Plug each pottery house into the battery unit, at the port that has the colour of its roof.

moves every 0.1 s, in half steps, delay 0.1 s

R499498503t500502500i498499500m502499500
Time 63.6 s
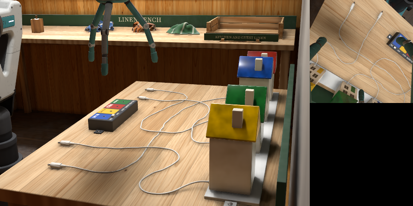C518 R476555501500600500520500598175t500404700i583548700m417548700e417498437

Rt500507500i493496501m507496501
Rt500525505i477487506m523487506
R497498504t500529506i475486506m525486506
Rt500529505i475485505m525485505
Rt500529502i475485502m525485502
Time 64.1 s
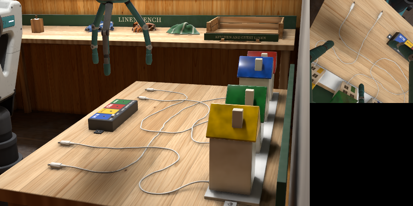C518 R476556501500600500520500598125t500431705i560535705m440535705e417498437

Rt500529500i475486500m525486500
Rt500529498i480489499m520489499
Rt500528496i486492497m514492497
Rt500528494i490494496m510494496
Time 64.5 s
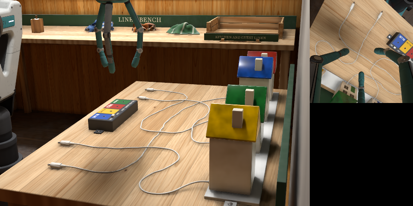C518 R476556501500600500520500598063t500464705i534520706m466520706e417498437

Rt500527492i492495496m508495496
Rt500526491i492496496m508496496
Rt500525488
Rt500524487
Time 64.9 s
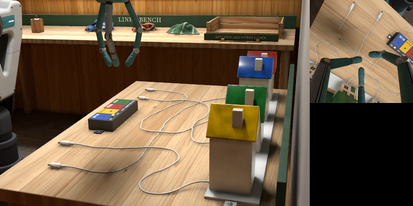C518 R476556501500600500520500598021t500500696i522513701m478513701e417498437

Rt500523486
Rt500522484
Rt500521483
R497496504t500519482
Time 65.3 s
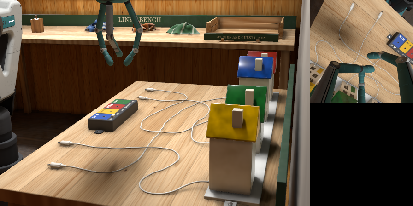C518 R476556501500600500520500598038t500531678i519512700m481512700e417498437

R496496506t500515483
Rt500509488
hold
Rt500501498
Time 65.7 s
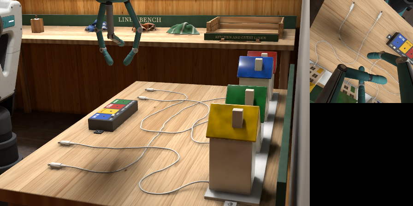C518 R476555502500600500520500598052t500553655i519512700m481512700e417498437

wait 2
B500501500
B501508500
B502520499
B504534498
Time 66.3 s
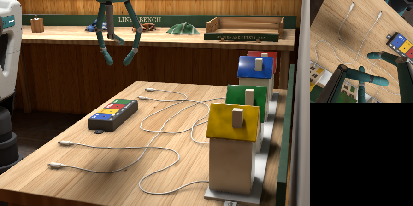C518 R476555502500600501520499598052t500553654i519512700m481512700e419498440

B505547497
R502494517 B507557497
B507564497
B508566497
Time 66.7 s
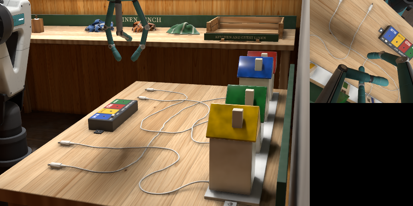C518 R482555521500600500521500598052t500553654i519512700m481512700e426497462

B507565497
B507561497
R496500491 B506555497
B506546498
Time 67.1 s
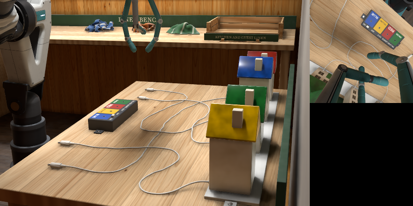C518 R491555547500600500522500598052t500553654i519512700m481512700e432497485

B504535498
B503523499
hold
hold
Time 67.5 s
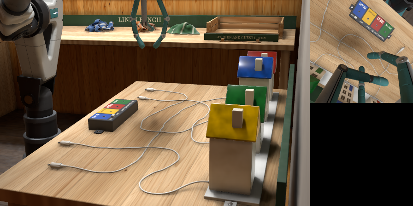C518 R495555559500600500522500597052t500553654i519512700m481512700e434498494

hold
hold
hold
hold
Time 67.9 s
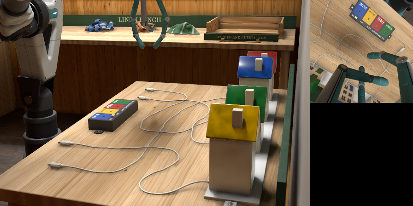C518 R494555556500600501522499597052t500553654i519512700m481512700e434498493

hold
hold
hold
hold
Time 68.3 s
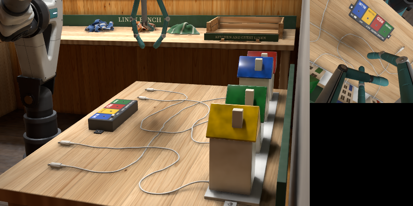C518 R495555558500600500522500597052t500553654i519512700m481512700e435498494

hold
hold
hold
R499500503e496500497
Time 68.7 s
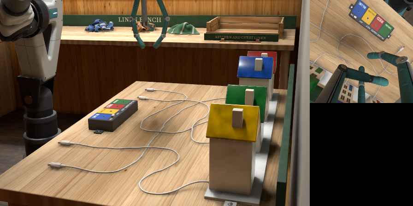C518 R494555557500600500522500597052t500553654i519512700m481512700e434498494

Re496496497
Re496490496
hold
Re494486496
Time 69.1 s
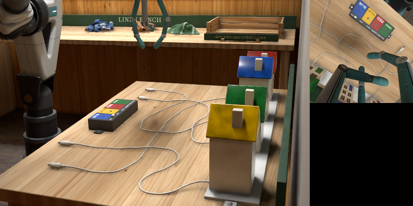C518 R495555557500600500522500597052t500553654i519512700m481512700e434497494

Re494484496
Re494478496
R497498504e494478496
Re494476496
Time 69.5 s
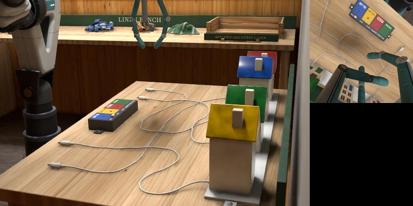C518 R495555557500600500522500597052t500553654i519512700m481512700e434493494

Re494474496
Re494472496
Re496474496
Re496472496
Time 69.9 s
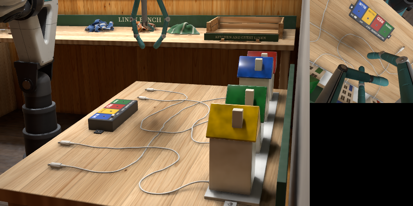C518 R495555557500600500522500597052t500553654i519512700m481512700e433488494

Re496470496
Re496470496
Re497472495
Re498472496
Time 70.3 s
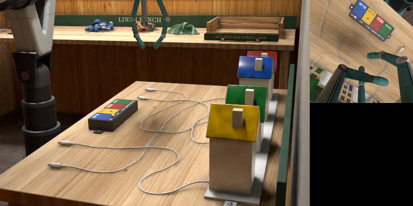C518 R494555557500600500522500597052t500553654i519512700m481512700e433483494

Re498472496
Re498474496
Re500476496
Re500472496
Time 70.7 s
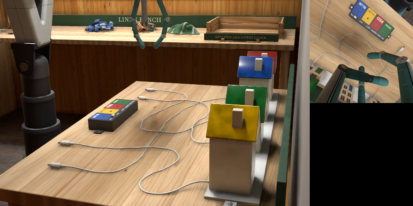C518 R494556557500600500522500597052t500553654i519512700m481512700e433477494

Re500470496
Re501470497
Re501474497
Re501476497
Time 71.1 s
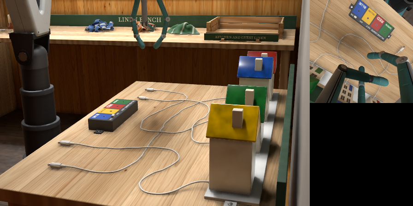C518 R495556557500600500522500597052t500553654i519512700m481512700e434472494

Re500478496
Re503476496
R497496504e503474496
Re504470498
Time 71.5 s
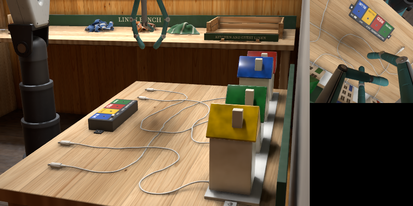C518 R494556557500600500522500597052t500553654i519512700m481512700e435468494

Re504472498
Re504476498
Re501480497
Re501484497
